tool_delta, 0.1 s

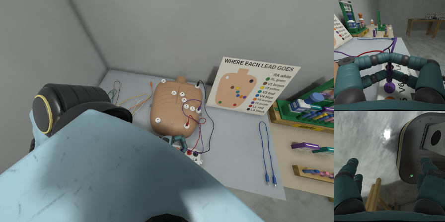R 157 929 -329, -3 100 -4, -80 0 60, 112, tips 19 -66 131, 19 66 131, -19 66 131, -19 -66 131. L 100 553 92, 98 7 -20, -20 0 -98, 0, tips 19 5 107, 19 -5 108, -19 -10 108, -19 11 108. Base. Head 40 62. Camera 1439, 0 88 47, 100 0 0

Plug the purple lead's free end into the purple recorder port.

R500500500t500500500i500500500m500500500r500500500 L490502501500500500500t500492493i500513489m500514489r500486490 B500500500
